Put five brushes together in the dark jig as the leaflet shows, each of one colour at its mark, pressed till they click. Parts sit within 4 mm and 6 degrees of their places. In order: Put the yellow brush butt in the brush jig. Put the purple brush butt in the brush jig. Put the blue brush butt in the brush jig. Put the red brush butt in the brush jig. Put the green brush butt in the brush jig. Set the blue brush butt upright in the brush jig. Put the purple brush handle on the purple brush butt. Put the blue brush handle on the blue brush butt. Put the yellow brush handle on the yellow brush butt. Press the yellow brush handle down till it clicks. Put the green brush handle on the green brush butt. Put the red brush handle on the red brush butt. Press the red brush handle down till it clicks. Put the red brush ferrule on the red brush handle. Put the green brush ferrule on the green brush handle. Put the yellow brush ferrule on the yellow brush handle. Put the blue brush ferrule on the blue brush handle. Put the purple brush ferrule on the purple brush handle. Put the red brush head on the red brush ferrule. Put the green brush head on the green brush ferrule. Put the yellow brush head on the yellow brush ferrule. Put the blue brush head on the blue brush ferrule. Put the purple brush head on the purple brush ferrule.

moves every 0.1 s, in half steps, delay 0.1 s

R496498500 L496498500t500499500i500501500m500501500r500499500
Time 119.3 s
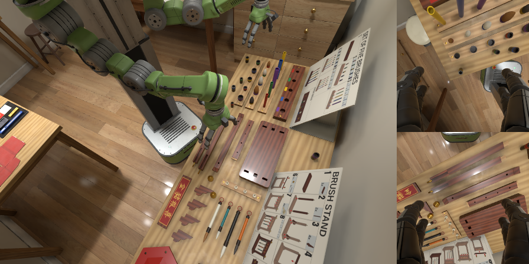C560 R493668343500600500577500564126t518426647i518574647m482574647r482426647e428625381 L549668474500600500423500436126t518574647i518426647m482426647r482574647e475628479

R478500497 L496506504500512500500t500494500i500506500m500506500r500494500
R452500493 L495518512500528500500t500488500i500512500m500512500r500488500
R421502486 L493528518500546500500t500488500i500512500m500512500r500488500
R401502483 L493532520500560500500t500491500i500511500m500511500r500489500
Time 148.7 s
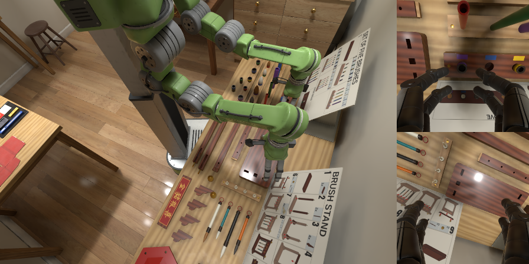C560 R536673315500600500508500600126t518426647i518574647m482574647r482426647e477634358 L573696390500600500546500589043t518529647i518469647m482473646r482528647e511636437

L429442558500494502500
L423458564502492502500
L418474567502492504500
L416486569502492504500e429512554
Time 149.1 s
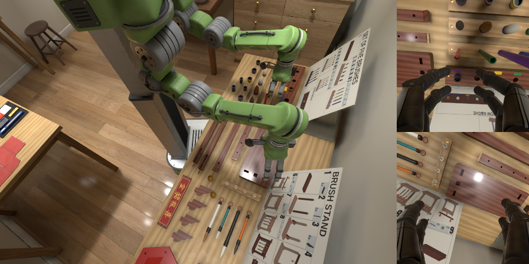C560 R536673315500600500508500600126t518426647i518574647m482574647r482426647e477634358 L562684399501600499543500590042t518529647i518471646m482472646r482528647e498637446

L416498569502490502500
L416508569502490502500
L416518569500490504500
L418530569500490504500
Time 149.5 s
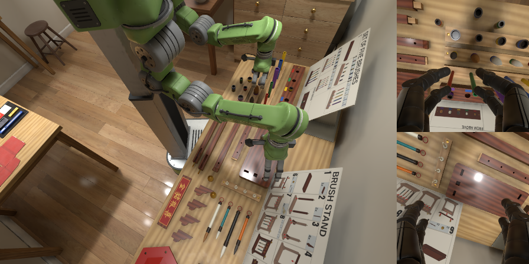C560 R536673315500600500508500600126t518426647i518574647m482574647r482426647e477635358 L543682415502600500537500593042t518529647i518471646m482472646r482528647e482640459

L421542564502492502500
L427554560502494502500
L441568549
L454574537502498502500
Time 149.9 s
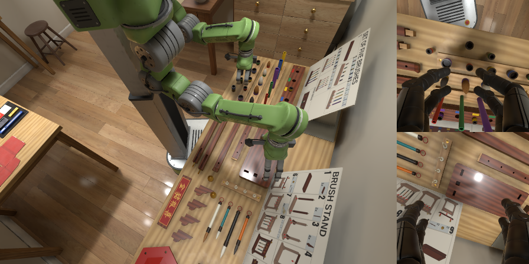C560 R536673315500600500508500600126t518426647i518574647m482574647r482426647e477635358 L527690427501600500531500595042t518529647i518471646m482472646r482528647e465644471

L471566522
L485552513500498500500
L494530506
L496510502
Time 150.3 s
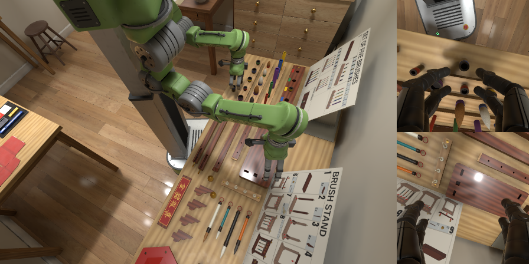C560 R536673315500600500508500600126t518426647i518574647m482574647r482426647e477635358 L520704433500600500530500595042t518529647i518471646m482472646r482528647e457649476

hold
hold
L500514502
L504528502
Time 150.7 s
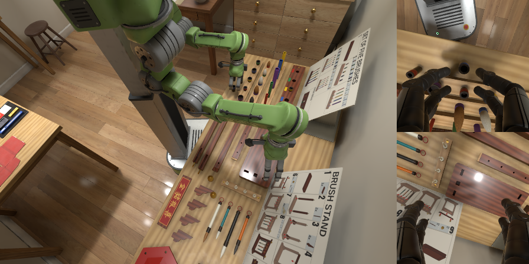C560 R536673315500600500508500600126t518426647i518574647m482574647r482426647e477635358 L520705433500600500530500596042t518529647i518471646m482472646r482528647e457649477

L502532502
L500524502
L498514502500500500500
L498504502
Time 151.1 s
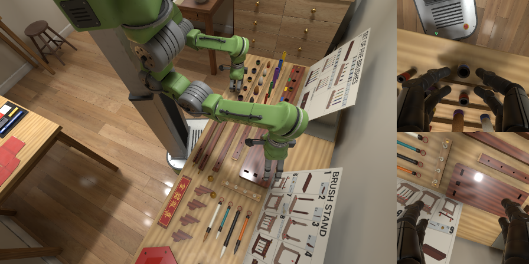C560 R536673315500600500508500600126t518426647i518574647m482574647r482426647e477635358 L521711433500600500530500596042t518529647i518471646m482472646r482528647e457651476

hold
hold
L500502500t500497500i500502500m500502500r500497500
Lt500492500i500508500m500508500r500492500
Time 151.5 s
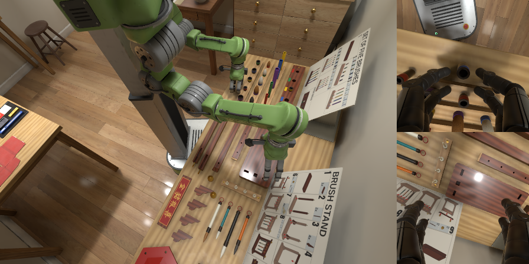C560 R536673315500600500508500600126t518426647i518574647m482574647r482426647e477635358 L521712433500600500530500596042t518529647i518471646m482472646r482528647e457651476

L500502502t500488500i500512500m500512500r500488500
Lt500488500i500512500m500512500r500488500
Lt500489500i500512500m500512500r500489500
L498498500t500497499i500504499m500504499r500496499
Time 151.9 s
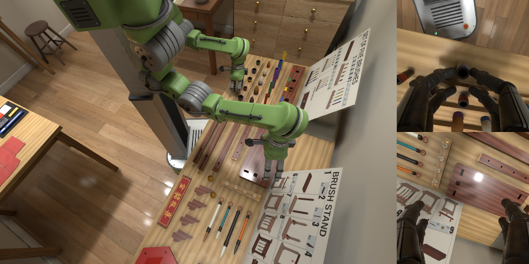C560 R536673315500600500508500600126t518426647i518574647m482574647r482426647e477635358 L521712433500600500530500595019t518517647i518482647m482483647r482517647e457652476

Lt500496497i500508496m500506497r500494497
Lt500492496i500513494m500508495r500491495
hold
L498496500t500490497i500512496m500507498r500493498
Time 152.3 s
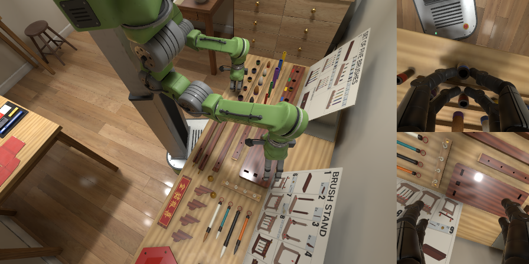C560 R536673315500600500508500600126t518426647i518574647m482574647r482426647e477635358 L521712433500600500530500596017t518516646i518483646m482491643r482508643e457652476

L498482500
L498466502e500494500
L500440502i500513496m500503499e504490498
L506418498
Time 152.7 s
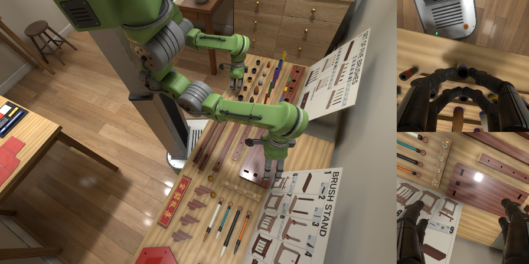C560 R536673315500600500508500600126t518426647i518574647m482574647r482426647e477635358 L521707433500600500530500596016t518515646i518483646m482493643r482506643e457651476

L519406489500502500500
L535406484
L553412475500504500500e560468459
L566424468500504500500e573472452
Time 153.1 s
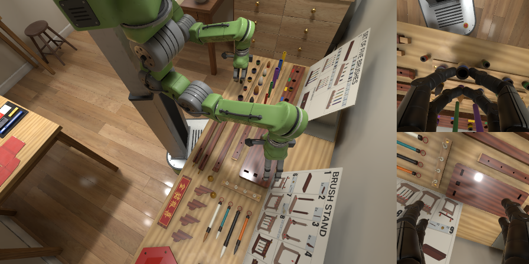C560 R536673315500600500508500600126t518426647i518574647m482574647r482426647e477635358 L526689431500600500531500595016t518515646i518483647m482493643r482506643e462645473

L578438462500506500500
L586450459500508500500
L590466457500508500500
L592478455500508498500
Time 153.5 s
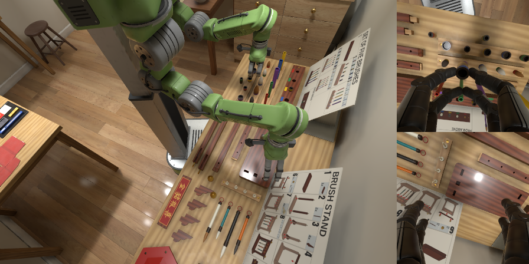C560 R536673315500600500508500600126t518426647i518574647m482574647r482426647e477634358 L543677422499600500535500594016t518515646i518483647m482493643r482506643e479638462

L594490453500510498500
L594502455498510498500
L594518455498510496500
L590532457498508496500
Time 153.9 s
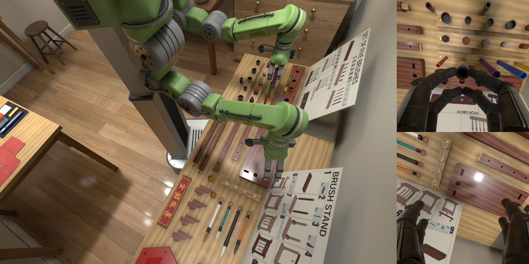C560 R536673315500600500508500600126t518426647i518574647m482574647r482426647e477634358 L563676413498600501541500591016t518515646i518483647m482493643r482506643e497634451

L582550461498506496500
L572564466498506496500
L555578475
L539582482
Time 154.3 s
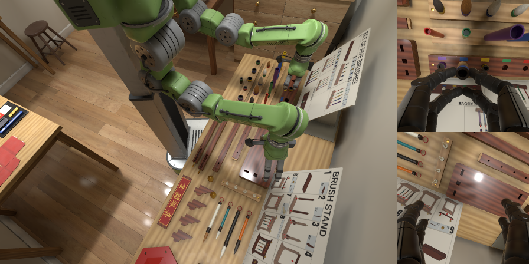C560 R536673315500600500508500600126t518426647i518574647m482574647r482426647e477634358 L579687405498600501546500589016t518515646i518483647m482493643r482506643e513634443

L520576491
L508558498
L500534502
hold
